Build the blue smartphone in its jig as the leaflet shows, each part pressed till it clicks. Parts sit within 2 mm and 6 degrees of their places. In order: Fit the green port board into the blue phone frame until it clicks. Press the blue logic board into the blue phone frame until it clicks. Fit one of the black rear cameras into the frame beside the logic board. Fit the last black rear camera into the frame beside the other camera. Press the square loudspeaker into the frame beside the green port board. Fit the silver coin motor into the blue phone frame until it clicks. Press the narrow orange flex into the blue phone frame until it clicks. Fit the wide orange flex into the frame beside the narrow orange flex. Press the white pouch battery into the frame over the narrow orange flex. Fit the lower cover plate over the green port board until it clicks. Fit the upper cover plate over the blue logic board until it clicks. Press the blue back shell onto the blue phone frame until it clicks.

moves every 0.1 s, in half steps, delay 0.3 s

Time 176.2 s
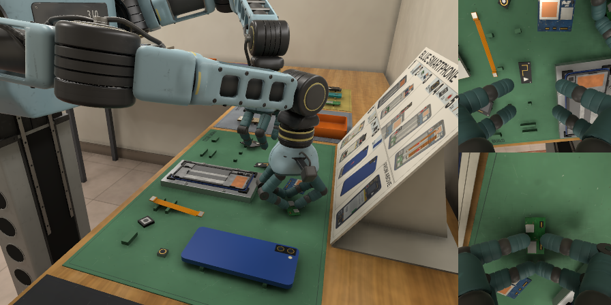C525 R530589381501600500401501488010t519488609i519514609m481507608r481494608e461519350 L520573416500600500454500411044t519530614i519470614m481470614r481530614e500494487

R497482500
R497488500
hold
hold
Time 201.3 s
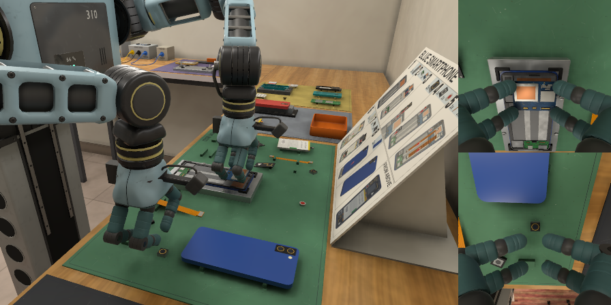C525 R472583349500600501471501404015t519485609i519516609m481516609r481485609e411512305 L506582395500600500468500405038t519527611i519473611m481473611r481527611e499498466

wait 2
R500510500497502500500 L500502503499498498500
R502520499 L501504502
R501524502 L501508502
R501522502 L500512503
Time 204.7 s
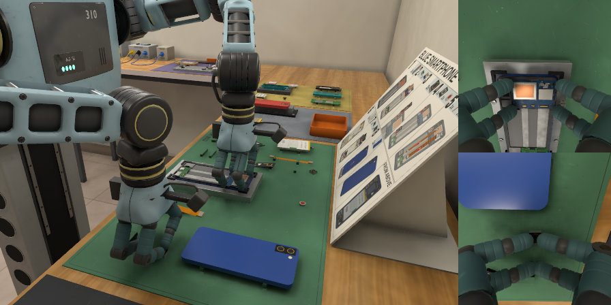C525 R472590349500600500471500404003t519491609i519510609m481506607r481494607e413515305 L506585395501600501468501405045t519530614i519469615m481471614r481530614e499499465

L499494506
L499490506m500493502
L500488503i500499500m500497500
R498494501 Li500501499m500502498r500501500
R498488501 Li500502499m500503498
R498480501
R500478503 Li500501499
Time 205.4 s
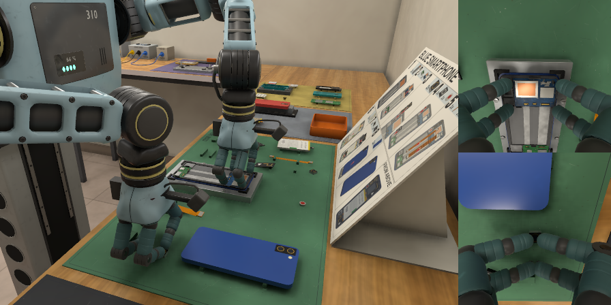C525 R472590349500600499471500404003t519491609i519510609m481506607r481494607e413515305 L506583396501600500469501405046t519530614i519468616m481466617r481530614e499498466

R500474503 Lm500501499
R500474503
R500476503
R500480503
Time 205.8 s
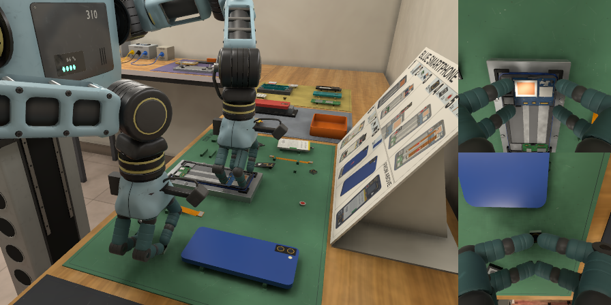C525 R472588349500600500471500404003t519492609i519511610m481506607r481494607e412514305 L506583395501600500468500405045t519530614i519469615m481469615r481530614e499498466

hold
hold
hold
hold
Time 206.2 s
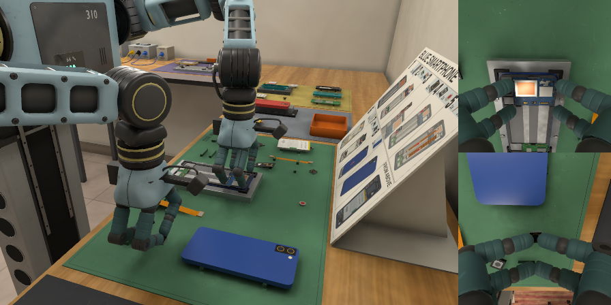C525 R472583349500600500471500404003t519492609i519511610m481506607r481494607e412513305 L506583395501600500468500405044t519530614i519470614m481470614r481531614e499498466

L500500503t500491495i500509495m500509495r500491495
L502500503
L506500501t500492496i500508496m500508496r500491496
L510502500r500496499
L512502499t500497498i500504497m500504497r500496497
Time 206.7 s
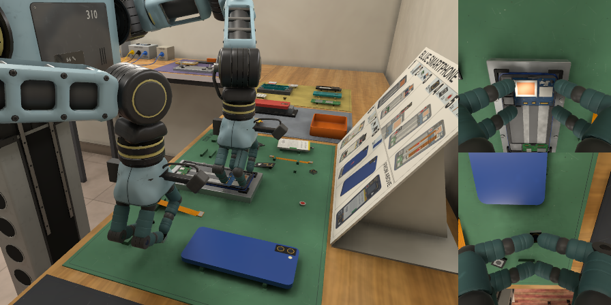C525 R472583349500600500471500404003t519492609i519511610m481506607r481494607e412513305 L506583395501600500468500405036t519526612i519473612m481473612r481527613e499498466

L513504498500502500500t500497499i500504499m500504499r500497499
R497498502i500490492 L512502499i500504498m500504498r500496497
L512502499t500500501i500500501m500500501r500500501
L507502500t500498499i500503499m500503499r500497499
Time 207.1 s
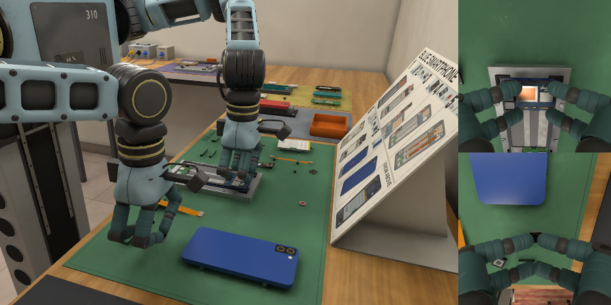C525 R472583349500600500471500404003t519492609i519511610m481506607r481494607e412513305 L508584395501600500468500405024t519520609i519480609m481480609r481520609e499499465

L506502501t500500501i500500501m500500501r500500501
L503504500
L501508502t500500501
L500512503
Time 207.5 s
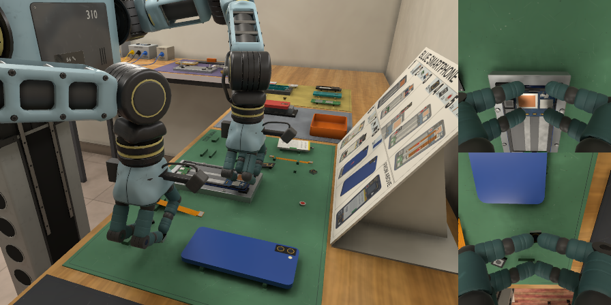C525 R472583349500600500471500404003t519492609i519511610m481506607r481494607e411513305 L510584394500600500468501405021t519519609i519482608m481482608r481518609e499500464

L500514503
L498516504
L498520504
R501500502 L500524503
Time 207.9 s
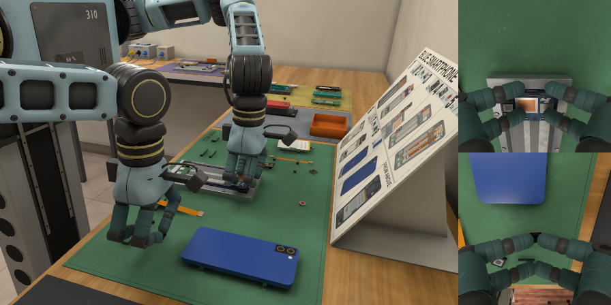C525 R472583349500600500471500404003t519492609i519511610m481506607r481494607e411513305 L510586394500600500468500405020t519518609i519482609m481482609r481518609e499501464

L500526503500500500500
L500524503m500500503r500500503
Lm500500505r500500505
hold
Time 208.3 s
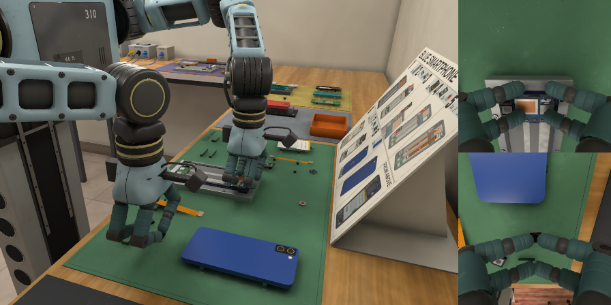C525 R472583349500600500471500404003t519492609i519511610m481506607r481494607e411512305 L510587394500600500468500405019t519518609i519482609m481482606r481518606e499502464

Lm500500506r500501506
L498512504m500500506r500501506
L498502504m500499507r500501507
L500490503r500501507
L500478503m500499506
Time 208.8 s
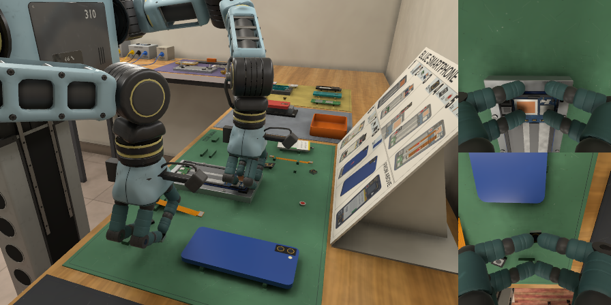C525 R472583349500600500471500404003t519492609i519511610m481506607r481494607e412513305 L510587394499600500468500405019t519518609i519482609m481482606r481518606e499503464

L498470504
Rt500505497 L497466502m500500499r500501500
L497474502m500500496r500500496
hold
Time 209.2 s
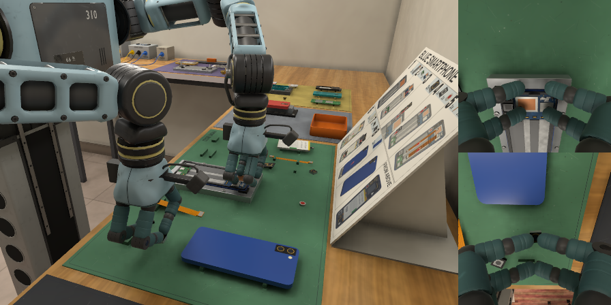C525 R472583349500600500471500404003t519492609i519511610m481506607r481494607e412513305 L511585394500600501467500405019t519518609i519482609m481482612r481518612e499501464

Lm500500497
hold
hold
R504490512 L506492508500508500500m500501500r500499500
